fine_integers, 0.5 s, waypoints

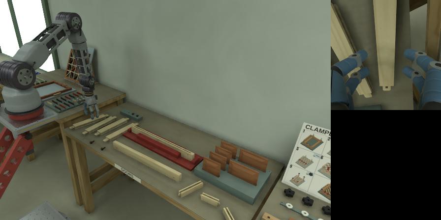R 599 118 57, 0 0 -100, 16 99 0, 64, tips 18 -40 147, 18 40 147, -18 40 147, -18 -40 147. Base. Camera -255 -1232 872, 69 56 -45, 63 -77 1
59899,11788,5674,-2467,-31273,5,6438,1844,-4013,14675,1842,4025,14670,-1842,3991,14677,-1842,-4039,14652,0,0,0

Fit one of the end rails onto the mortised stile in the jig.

59978,11733,1783,-2458,-31268,5,4672,1844,-3058,14680,1842,3115,14673,-1842,3081,14680,-1842,-3128,14655,-1,-4,0
